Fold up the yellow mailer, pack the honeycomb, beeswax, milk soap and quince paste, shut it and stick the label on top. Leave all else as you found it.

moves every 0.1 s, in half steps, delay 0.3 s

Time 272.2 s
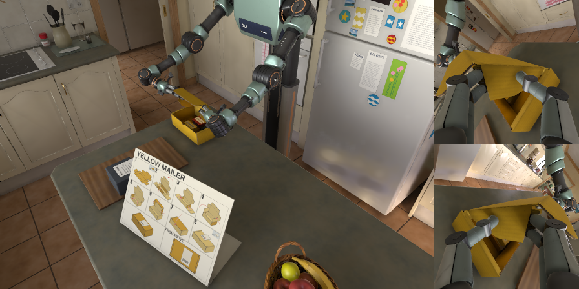C538 R450702600586531459493428431024t500478644i512520646m488518645e462654664 L483701558479532592570571491025t500524645i512480645m488483645e549656558

R534520513517508477500t500512497i500491498 L519520526522484482500
R532522513517512477500m500493498e511518506 L517522526524484482500t500482495i500513497m500511497
R531520510517512479500e518530514 L515522526524486484500t500481494i500514496m500512496
R524514505509510486500e514524509 L508514522516488493500t500480494m500513496
R517506497502508492500 L499508516
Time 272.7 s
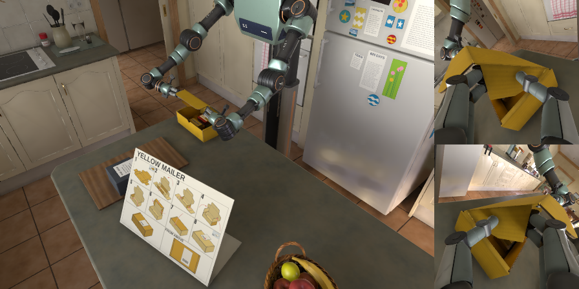C538 R455706604590521461478444420024t500478644i512520646m488518645e461652663 L489706562475524594583555508027t500524644i512478646m488481646e556664561

R513502495499506496500
hold
Rt500511497m500494498 Lt500481494m500513496
R509502494498506498500t500508498i500495498m500497499 L496502509505490505500t500486496i500510497m500508497
R507502497498506500500t500501501i500501500m500503501 L497502505503488505500t500495499i500503499m500500499
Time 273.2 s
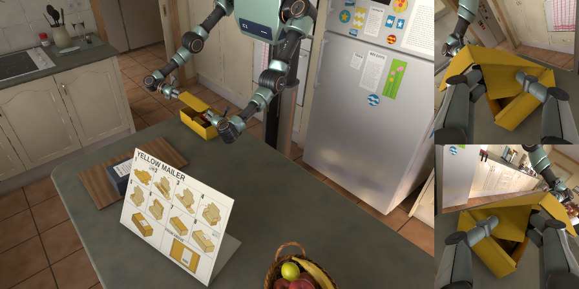C538 R456707605590520461476448418024t500478644i512520646m488518645e462655664 L490707563476522594585551510027t500524644i512478646m488481646e556664562

R504500499t500496501i500505500m500507501 L499500504501488504500t500502501i500497500m500494500
R502500502t500495502i500505501m500507501 L502500500501490504500t500503502m500493501
R499500504498506498500i500504501m500506501 L502500498501492504500t500503502i500498501m500494501
R497498505500506500500t500496501i500502500m500503500 L501500496500494502500i500499500
R497498504499502504500m500501500 L496500491495500505500m500499500
R494498501498498510500 L491502486492506511500t500501500m500501500
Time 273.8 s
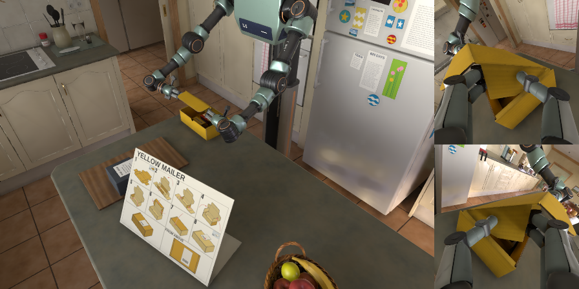C538 R456707605589520459475447419033t500475645i512525647m488524647e462654664 L490706563473523593585552511034t500526645i512474646m488475647e559666562

R487498493493500515500 L483502482489506516500
R480500490488502520500 L482502480486504520500
R478502489485502524500t500501500 L486502479484502519500t500499500i500501500
R478500489485502524500t500502500 L491500476484500519500
R475498501485500522500 L507498465484500519500
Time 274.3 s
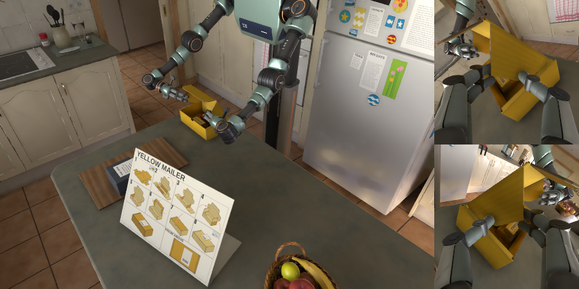C538 R451708604586526457479441422038t500471646i512526646m488526647e461654665 L487708558473528592579562505037t500528646i512474646m488474647e553659558

R468496516485500522500 L522494451486500518500t500499500
R461494533488500518500 L538490444487498512500
R457492551491500514500 L544486442490496510500
R453486560492502511500 L544490454493498507500
R459488561494502509500 L531490469495498505500
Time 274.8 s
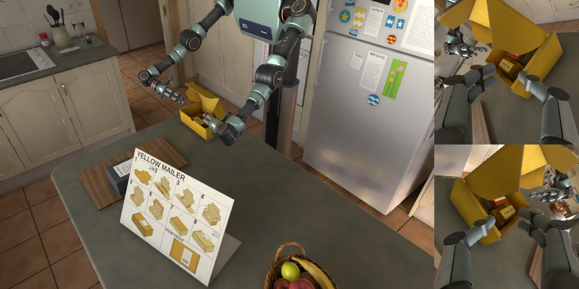C538 R442709605580537453492428431036t500473646i512526646m488526647e459652667 L488708546468535588568573496035t500527646i512475646m488474647e553653552

R474490540497500505500 L517494487
L508496500498500500500
hold
R508496502
R507494504500500502500
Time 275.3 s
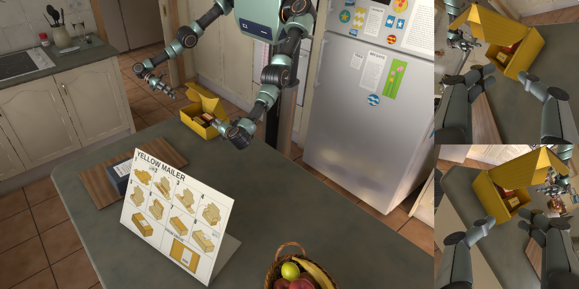C538 R432707616577540450496425434036t500473646i512526646m488526647e453647672 L495707538465537586565576494035t500527646i512475646m488474647e557651548

hold
hold
hold
L504496503
hold
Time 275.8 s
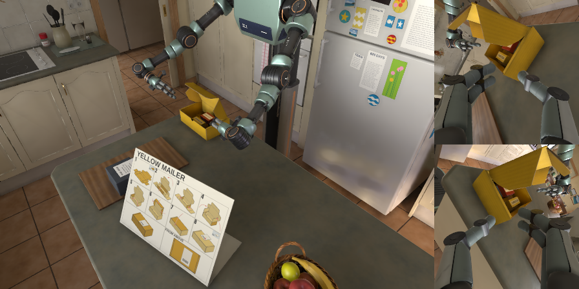C538 R433707616577540451497425434036t500473646i512526646m488526647e455651673 L495707538465538586565575493035t500527646i512475646m488474647e557652548

R504494501500504500500t500501500i500499500m500499500 L505498503498498502500t500494500i500505500m500506500
R505490503502510500500 L511498508495498505500
R517484507502512498500 L519496518493498507500t500494499i500505500m500506499
R523482509502512498500 L522494523493496507500t500494499i500505500m500506499
R521480506500514498500 L522494521494496507500t500494500i500505500m500505500
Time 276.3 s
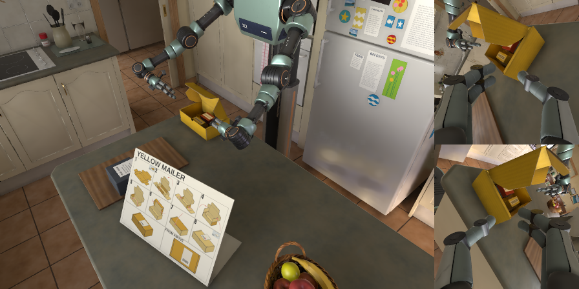C538 R432707616575541448495425434035t500474646i512525646m488525647e457655676 L495707538464538585564576493027t500523646i512478646m488478647e560656550

R516482503500514500500 L519496516494496507500i500505500m500504500
R512484502502514498500 L516498513493496507500t500495500i500505500m500504500
R512484502502514498500 L515498515493498507500t500495500i500505500m500505500
R513486505502514498500 L517498516494498507500t500495500i500505500
R515484505500514498500 L519498516494496507500t500495500i500505500m500504500
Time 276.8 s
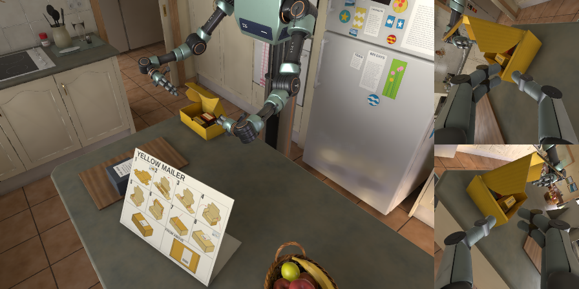C538 R436703617569542441486427433034t500474646i512525646m488525647e467667688 L500707543459542581560579489013t500515646i512485647m488485646e574668556

R521476506502520498500 L526498522490494510500t500495500i500505500m500505500
R531466508504530499500 L538498532483492515500t500495500i500505500m500505500
R537458509506538499500 L549498540480492518500i500505500m500505500
R541454510507542497500 L554498548478490520500t500498499i500502499m500501499
R545450509507546497500 L553500550475488522500t500491496i500507497m500507497
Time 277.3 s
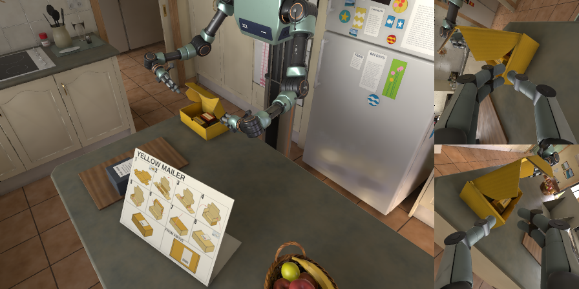C538 R440698617559543432476429434034t500474646i512525646m488525647e475674701 L505707547453545576555582485000t500508646i512492647m488491647e589674562

R547448508507550497500 L552502553475488523500t500483491i500513494m500513494
R554450497507546497500 L537508560480492518500t500478487i500517491m500517492
R561456482505542495500 L518518571487494514500t500486492i500511495m500511495
R559474461503528496500 L493530576494496507500t500493497i500506498m500505498
R557492440 L474538580t500500499i500501500m500499500
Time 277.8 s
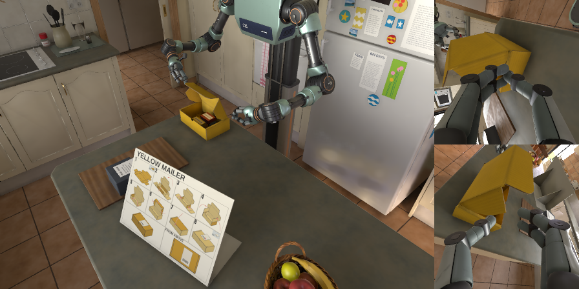C538 R452685618524549416446435446034t500474646i512525646m488525647e489675725 L519708561437551558540586469000t500501644i512497645m488497645e621674573

R558504426500502500500 L465540581t500502500i500499500m500499500
R558508424 L466540579
R549512439500498498500 L467534573t500499500
R535518456499496494500 L465530571i500501500
R520520473497494493500 L458522565
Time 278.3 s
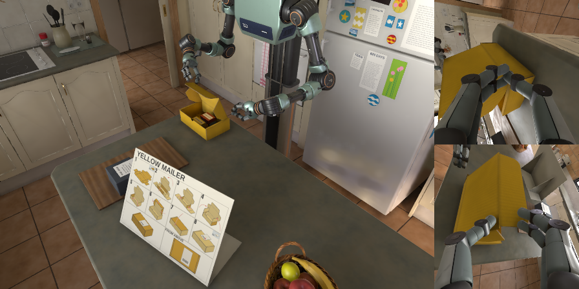C538 R467683602514549414439436453034t500474646i512525646m488525647e515686699 L512718582434550556538587468000t500504644i512495646m488495646e615682596

R509518486497494493500 L452516556
R502512492499496496500 L449512549500502500500m500501500
R500506498500498498500 L452510543502502502500
Rm500497499 L459508531504502503500
L470502508504502503500
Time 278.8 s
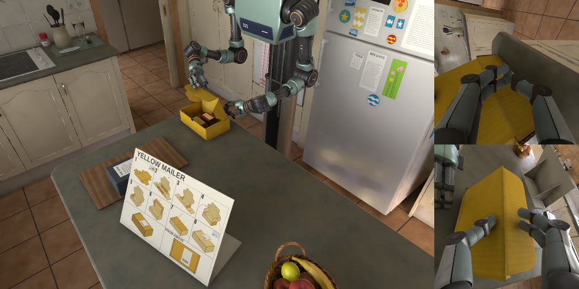C538 R473687595519547414438438452035t500474646i512525646m488527647e522685689 L502723597434550556538587468000t500503645i512495646m488495646e601685615

R504498501m500496499 L484500497
Rm500495499 L495498497
hold
Rm500495499
hold
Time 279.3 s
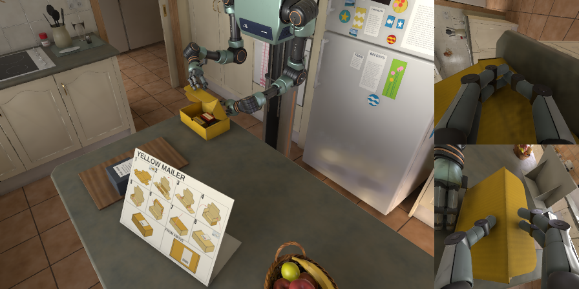C538 R473687595520547414438439451035t500474646i512525646m488527647e522685689 L493725602434547558536588469000t500504645i512495646m488495646e593685617

R497504495505500495500m500495499
R489508485513500488500
R482512480518502483500m500495499
R480516478520504480500
R478522477522504480500m500496500
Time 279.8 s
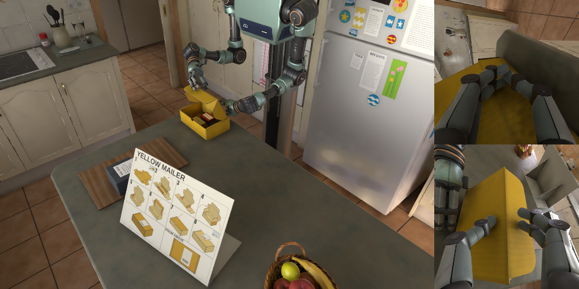C538 R471688593523551417435445448034t500474646i512525646m488525646e519685686 L493725602434547558536588469000t500504645i512495646m488495646e593685617

R476526479524504480500t500499500
R474530478523504478500
R473536480523502476500m500497500
R475538481522500474500
R481532484522500474500
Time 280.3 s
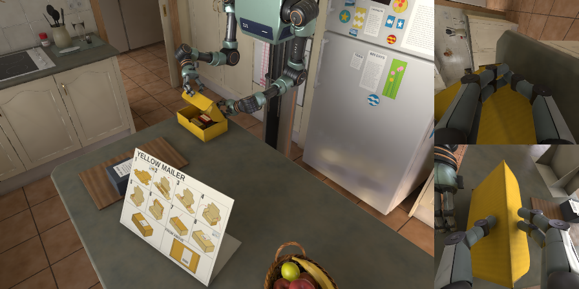C538 R466692588530560426425466442034t500474645i512525646m488525647e508683677 L494725602434547558536588469000t500504645i512495646m488495646e593685617

R489522492516502481500
R500510500m500494499
hold
Rm500493498
hold
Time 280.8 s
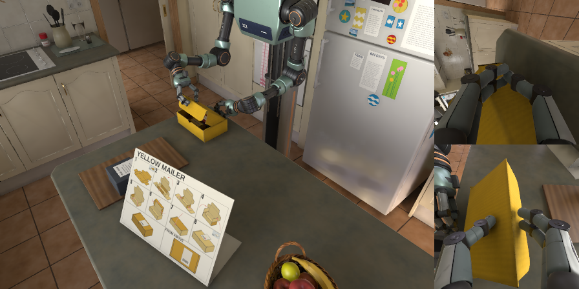C538 R461699584541564435421489439036t500473645i512525646m488527647e498679672 L493725602434547558536588469000t500504645i512495646m488495646e593685617

R500504500503498496500m500492498 L496500497
R497512495511496486500 L489500492i500502499
R495518493517496477500t500501500 L484498489500498500500
R497522495522498474500 L482498488
R498520498522500474500t500503500m500493499 L486498489500498500500
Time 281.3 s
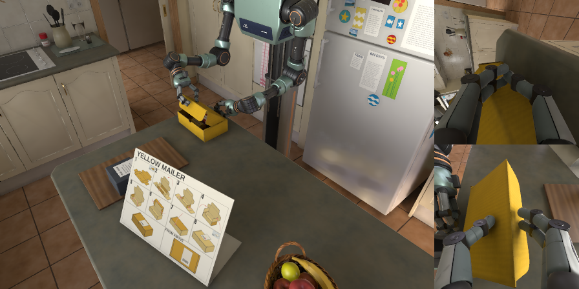C538 R461700584546564439422497438036t500472646i512525646m488526647e495678670 L492725601434547558536588469000t500504645i512495646m488495646e592685616

R504516501519500475500 L491498492
R505512503516500481500 L491498492498498500500
R505508503510500490500
R504506503t500499500 Lm500501500
hold
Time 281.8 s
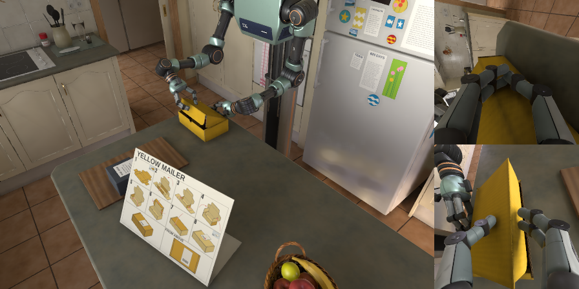C538 R461704583559563449424522439033t500475646i512525646m488525646e487673665 L489725599434548558537588470000t500504645i512496646m488495646e589685614

hold
R504506501503500496500
R498516498508500491500
R493526493511500484500
R489530492514500480500
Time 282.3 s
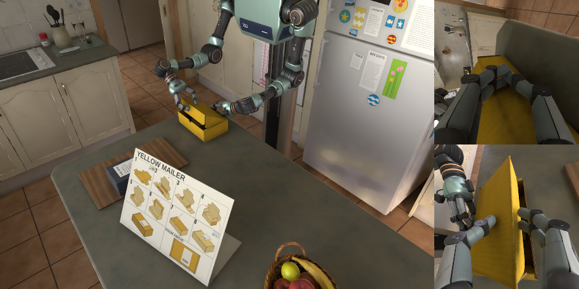C538 R460705583560563450424525440034t500474646i512525646m488525646e486672664 L489725599434548557537588470000t500504645i512496646m488495646e589685614

R491530492514500480500
R497520495510500490500
Rt500502499m500495499 L496498497
hold
hold
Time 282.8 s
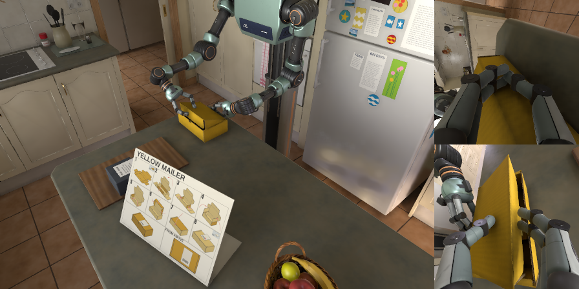C538 R458711581568559457429540443035t500473646i512525646m488524646e477664659 L489725598434548557537588470000t500504645i512496646m488495646e589685614

R495506495492500511500m500495499
R488508489482500521500t500502500
R488508489478500528500
R490510490476502530500t500506499i500498500m500496499 L500498500
R491512492476502528500t500508498i500496499m500496499 L504498503
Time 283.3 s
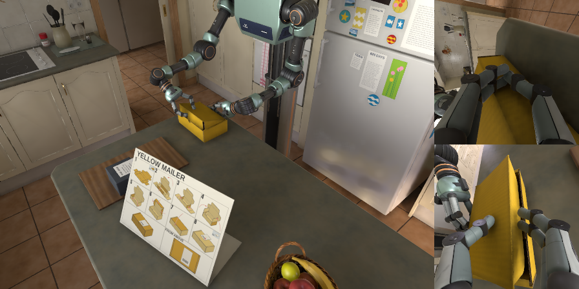C538 R456712580562562452425529440038t500470646i512525646m488525647e478665659 L488725598433548557537588469000t500504645i512496646m488495646e589685614

R493514494478500528500t500503500i500500501m500503501
R495518495481500525500i500502500m500504501 L505498505
R497524495483500521500 L507498506
R500518498i500501500
R500510500497500505500
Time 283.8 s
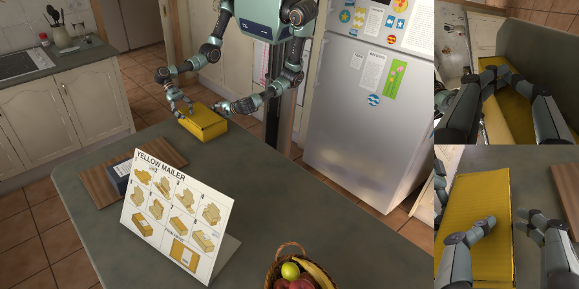C538 R453716578547564440422498437034t500473646i512524646m488524647e486672665 L489725599433548557537588470000t500504645i512496646m488495646e589685614

hold
Rt500501500
hold
L500500500
hold
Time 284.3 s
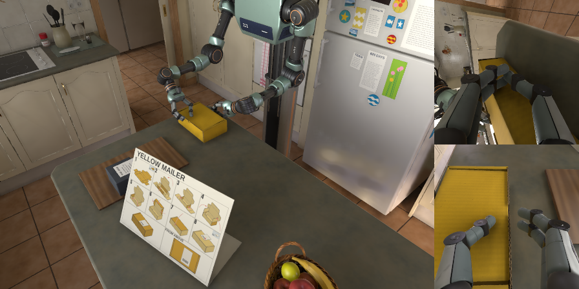C538 R453716578546564438423494437035t500473646i512525647m488525647e486673665 L489725599433548557537588469000t500504645i512496646m488495646e590685615

Rt500503500
L498500498
hold
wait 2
R500490508 L515478499t500501500i500499500m500499500
R499468514500502502500 L529456496t500510501i500491501m500492501
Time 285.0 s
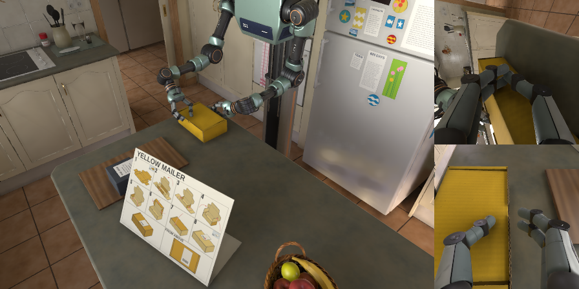C538 R453716578546564438422495437035t500473646i512525647m488525647e486673665 L489725599433548557537588470000t500504645i512496646m488495646e589685614

R498450518500502498500 L536444493t500519501i500483501m500483501
R498446528504506493500t500499500 L539438489t500520500i500481500m500482500
R492450547514520480500 L537422471t500513500i500487500m500487500
R487456565525534466500 L535412450
R483456572529540459500t500499500 L531418429502492500500
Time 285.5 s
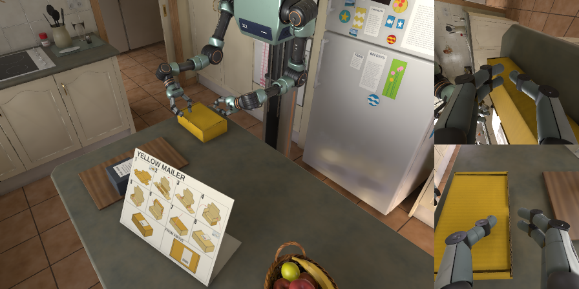C538 R452708581546564438421497439033t500475646i512525647m488525647e487675668 L496714597433548557537588469021t500520646i512482647m488482647e596685614

R483460572529540459500 L529440416502480500500
R487462565531540459500 L530464402500464500500
R491468553531540457500 L532486394500452500500
R493472545529540457500 L531498388500446500500
R494476542529540457500 L530502384500444500500
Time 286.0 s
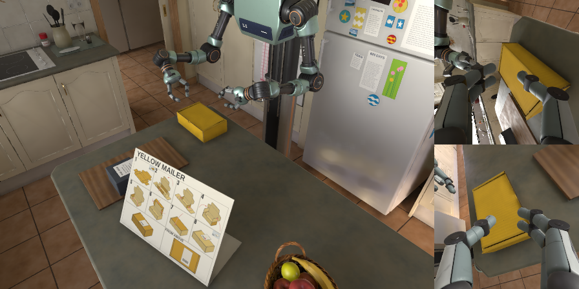C538 R448697599546564438411538474034t500474646i512525647m488525647e483677683 L504697577426549547542587475033t500526646i512475647m488475647e614682590

R492478539531540455500 L528502381500444500500
R492478537531540455500 L526502381500444498500
R492476537531542457500 L526502381498442498500
R495478536529538459500 L527502385498444500500
R496482530523530468500 L527500385498444500500
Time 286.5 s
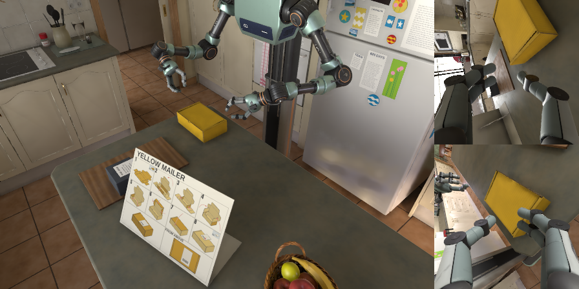C538 R446691610548563439433572521034t500474646i512525647m488525647e478676693 L511697545414550507550587499034t500526646i512475647m488475647e634666573

R498488520515520478500 L527502385498444498500
R498492512509512487500 L527502379498444498500
L527500379498444500500
L527502379498442498500
L526502381498442498500
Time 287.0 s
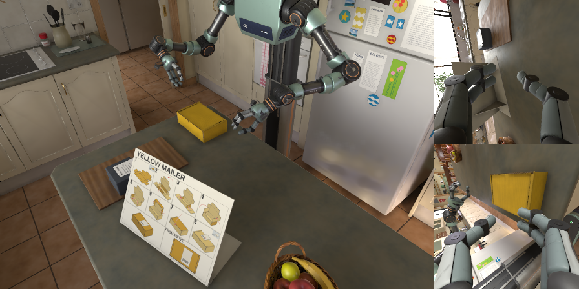C538 R445687616549561438461579548034t500474646i512525647m488525647e476674699 L517697513421552466546586523034t500526646i512475647m488475647e636661566

L526500383498444498500
L526502383498444498500
L524502382498444498500
L522502392500448498500
L514500431500464498500
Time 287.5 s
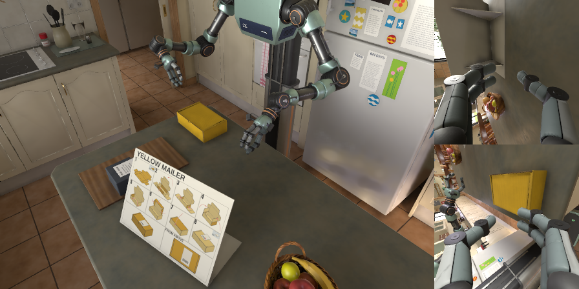C538 R445687616549562438462579548034t500474646i512525647m488525647e476674700 L525697477452552430529585544034t500526646i512475647m488475647e621669564

L506500479
hold
hold
hold
hold
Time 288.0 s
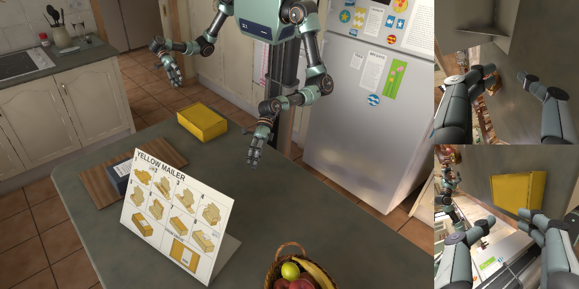C538 R445687616549562438462579548034t500474646i512525647m488525647e476674700 L528697465467553422520585549034t500526646i512475647m488475647e608671561

L500500500
R500500500
hold
R502498502
hold
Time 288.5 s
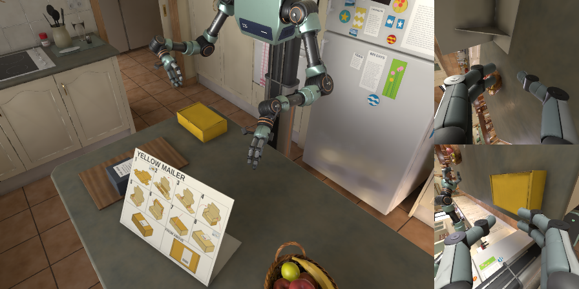C538 R444687616549562438462579548034t500474646i512525647m488525647e476674700 L527698464468553422520585549034t500526646i512475647m488475647e608672561

hold
B500500497
B500500487
B500500473
B500500459
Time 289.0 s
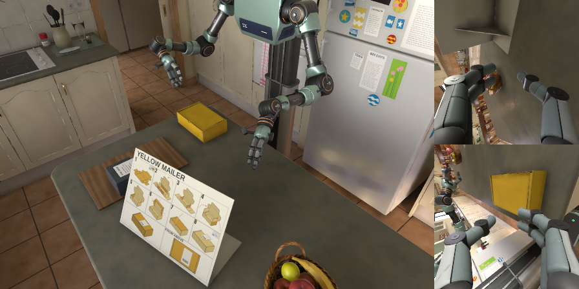C538 R444687616549562438462579548034t500474646i512525647m488525647e476674700 L527698465467553422520585549034t500526646i512475647m488475647e608672561

B500500447
B500500436
B500500430
B500500427
B500500425
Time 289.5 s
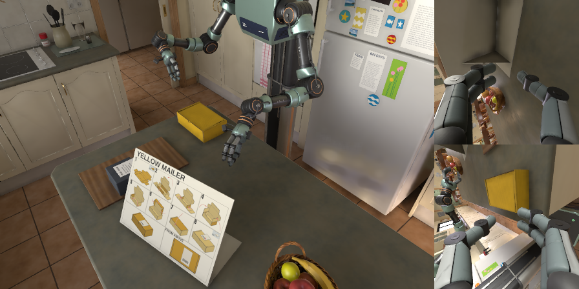C538 R438687640536562430472579555034t500474646i512525647m488525647e483674714 L491698476453553429529585544034t500526646i512475647m488475647e591672556

B500500429
B500500433
B500500442
B500500455
B500500467
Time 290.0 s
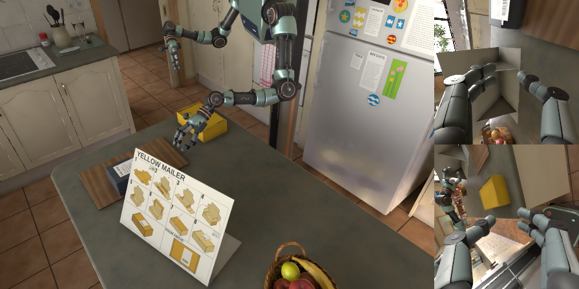C538 R437687675517561423487579560034t500474646i512525647m488525647e500674735 L445697503437553444540585535034t500526646i512475647m488475647e562672554

B500500481
hold
hold
hold
hold
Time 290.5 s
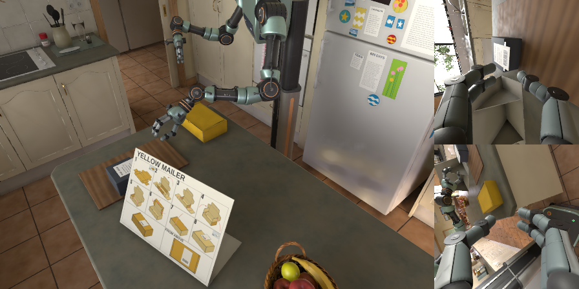C538 R439687686510561422492579561034t500474646i512525647m488525647e509674742 L432697514432553449542585532034t500526646i512475647m488475647e551672555

hold
hold
Rt500505500i500495500m500495500 L484522480
L464548458500498500500
Rt500505500i500495500m500495500 L455560450500496500500
Rt500505500i500495500m500495500 L455556452
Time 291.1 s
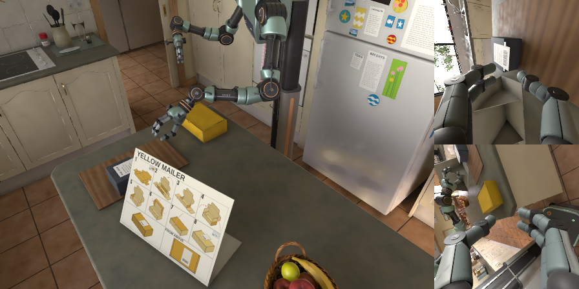C538 R439687686510562422492579561032t500475646i512524647m488524647e508674742 L431699512432553449542585532034t500526646i512475647m488475647e549672555

Rt500505500i500495500m500495500 L459546459
Rt500505500i500495500m500495500 L464534464500498500500
Rt500505500i500495500m500495500 L473516472
Rt500505500i500495500m500495500 L476506479
Rt500505500i500495500m500495500 L477502481
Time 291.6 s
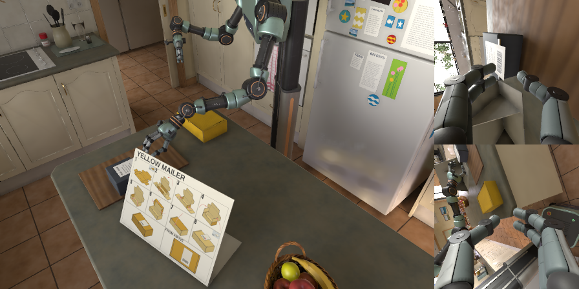C538 R439687686510562422492579561018t500482646i512517647m488517647e508674742 L420713500433553448542585532034t500526646i512475647m488475647e532670560

Rt500505500i500495500m500495500 L479500483
Rt500505500i500495500m500494500 L488498489
Rt500505500i500495500m500494500
Rt500502500i500497500m500498500
Rt500507497i500495498m500495498
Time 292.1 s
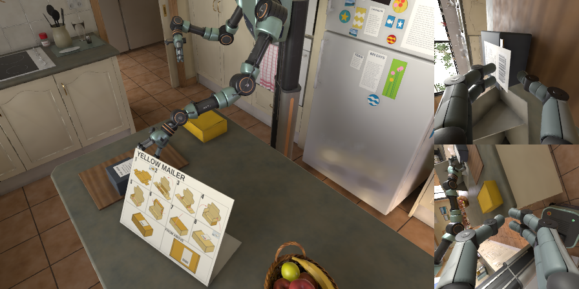C538 R439687686510562422492579561003t500490646i512510647m488510647e508674742 L413715495433553448542585533034t500526646i512475647m488475647e521664560

Rt500514493i500489495m500489495
Rt500521487i500483491m500483491
Rt500514492i500489494m500488494
Rt500507497i500495498m500494497 L502496502
Rt500500501i500501500m500499500
